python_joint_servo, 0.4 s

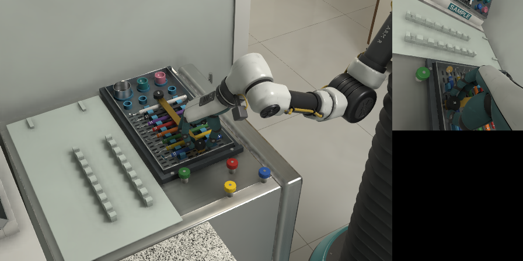R joints 28 1 94 -23 -88 34, 552 -308 53, 2 -2 -100, 77 -64 3, 24, tips 14 25 124, 24 65 125, 6 65 125, -10 42 56, -22 42 51. Torso joints 344. Base. Camera 1054 452 901, -41 -63 -67, -83 55 -1
arm.servo_j([0.490, 0.024, 1.640, -0.394, -1.542, 0.586])
arm.gripper.move(0.024)
arm.move_thumb(0.014, 0.025, 0.124)
arm.move_index(0.024, 0.065, 0.125)
arm.move_middle(0.006, 0.065, 0.125)
arm.move_ring(-0.010, 0.042, 0.056)
arm.move_little(-0.022, 0.042, 0.051)
torso.move(0.344)
base.move(0.000, 0.000, 0.000)

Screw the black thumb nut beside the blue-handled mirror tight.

arm.servo_j([0.434, 0.309, 1.768, 0.384, -1.471, -0.059])
arm.move_thumb(0.015, 0.027, 0.124)
arm.move_index(0.024, 0.066, 0.125)
arm.move_middle(0.006, 0.066, 0.125)
arm.move_ring(-0.010, 0.041, 0.064)
arm.move_little(-0.021, 0.040, 0.056)
